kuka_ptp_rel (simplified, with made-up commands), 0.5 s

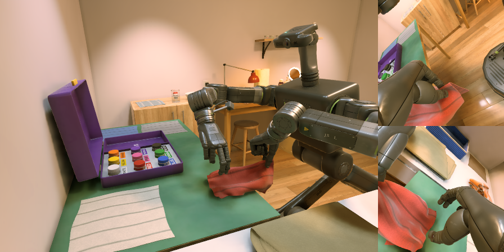R joints 112 2 -87 61 115 -64 -34, 567 139 93, 0 1 -100, 1 100 1, 62, tips 15 8 124, 24 85 125, 6 85 126, -10 40 66, -22 39 60. L joints 108 63 -84 126 115 -63 -31, 387 143 66, 0 -1 -100, 0 100 -1, 0, tips 16 -40 126, 18 -54 127, 7 -45 62, -10 -43 56, -22 -42 51. Torso joints 131. Base. Camera 844 733 440, -28 -91 -31, -95 31 -4

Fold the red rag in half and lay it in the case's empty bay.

R: PTP_REL {A1 -3.01, A2 6.85, A3 2.42, A4 7.73, A5 0.07, A6 4.36, A7 -0.66}
R: GRIP(33.8)
R: SET_thumb({thumb_x 0.0, thumb_y 15.0, thumb_z 0.1})
R: SET_index({index_x 0.1, index_y -15.8, index_z 0.1})
R: SET_middle({middle_x 0.0, middle_y -16.5, middle_z 0.1})
L: GRIP(0.5)
